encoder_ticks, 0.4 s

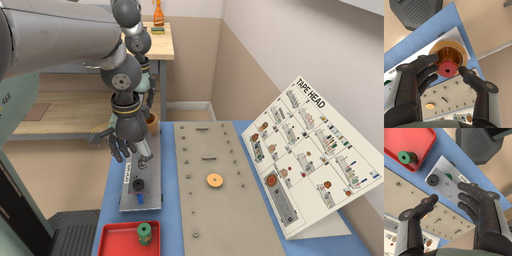R joints 126 31 -113 129 -69 22 51, 407 -121 146, 1 0 -100, -70 71 -1, 39, tips 0 -29 145, 23 27 147, 0 28 147, -23 27 146. L joints 126 34 -121 128 -64 17 55, 419 149 112, 1 -1 -100, 57 82 0, 43, tips 0 31 145, 23 -28 147, 0 -29 147, -23 -28 147. Torso joints 712. Base. Camera 476 -539 583, 14 77 -63, 99 -12 7
3487,2400,766,3511,1266,2295,2630,39,0,-29,145,23,27,147,0,28,147,-23,27,146,3481,2433,677,3506,1315,2242,2679,43,0,31,145,23,-28,147,0,-29,147,-23,-28,147,712,0,0,2048

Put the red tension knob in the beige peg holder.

3487,2400,766,3510,1266,2295,2630,39,0,-29,144,23,27,146,0,28,147,-23,27,146,3506,2419,646,3510,1346,2248,2058,42,0,32,145,23,-29,147,0,-29,146,-23,-28,146,712,0,0,2048
